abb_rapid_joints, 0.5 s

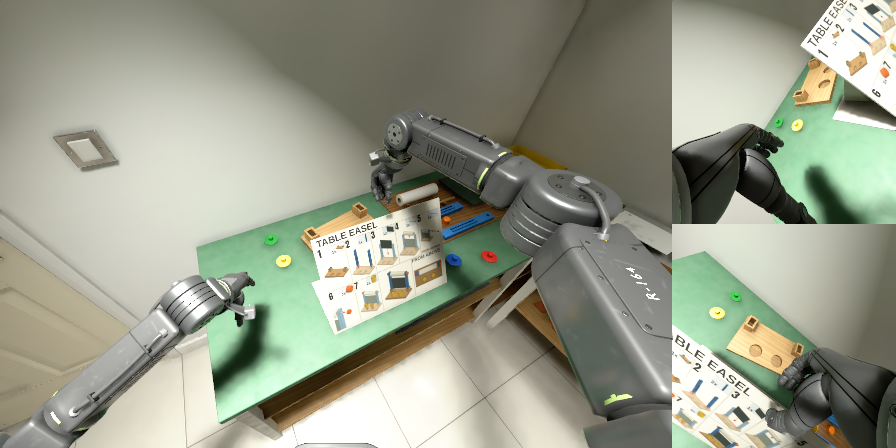R joints 88 19 -89 52 85 -75 12, 652 -124 328, -34 -14 -93, 86 34 -37, 32, tips 13 19 104, 18 62 105, 3 65 105, -10 66 102, -23 69 92. L joints 5 45 -26 131 18 -81 45, 424 213 206, 0 0 -100, -100 0 0, 81, tips 13 10 103, 18 -89 104, 3 -90 105, -11 -90 102, -24 -88 86. Torso joints 841. Base. Head 0 45. Camera 136 1 754, 71 0 -71, 0 -100 0
T_ROB_R: MoveAbsJ [88.2,18.6,-88.6,51.9,84.7,-74.6,12.1], vmax, fine, tool0;
T_ROB_R: g_MoveTo 31.7;
T_ROB_R: Set_thumb [13.0,19.1,103.8];
T_ROB_R: Set_index [17.6,62.1,105.0];
T_ROB_R: Set_middle [3.4,64.7,105.0];
T_ROB_R: Set_ring [-10.4,66.1,102.3];
T_ROB_R: Set_little [-22.9,68.7,92.0];
T_ROB_L: MoveAbsJ [4.7,45.2,-25.7,131.5,18.2,-80.8,45.1], vmax, fine, tool0;
T_ROB_L: g_MoveTo 80.6;
T_ROB_L: Set_thumb [12.7,10.4,103.3];
T_ROB_L: Set_index [17.7,-89.1,104.2];
T_ROB_L: Set_middle [3.4,-89.6,105.2];
T_ROB_L: Set_ring [-10.5,-90.1,102.1];
T_ROB_L: Set_little [-23.6,-87.9,85.7];
Set_torso [841.0];
Set_base [0.0,0.0,0.0];
Set_head [0.0,44.9];

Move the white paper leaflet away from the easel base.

T_ROB_R: MoveAbsJ [85.8,11.4,-91.6,38.2,89.0,-71.9,1.9], vmax, fine, tool0;
T_ROB_R: g_MoveTo 39.8;
T_ROB_R: Set_thumb [12.6,13.0,104.6];
T_ROB_R: Set_index [17.6,65.7,105.6];
T_ROB_R: Set_middle [3.4,65.9,105.3];
T_ROB_R: Set_ring [-10.5,65.7,102.3];
T_ROB_R: Set_little [-22.7,68.0,92.1];
T_ROB_L: MoveAbsJ [4.4,45.3,-25.6,131.3,18.1,-80.3,45.1], vmax, fine, tool0;
Set_torso [842.5];
Set_base [0.0,0.2,0.0];
Set_head [-0.1,45.0];
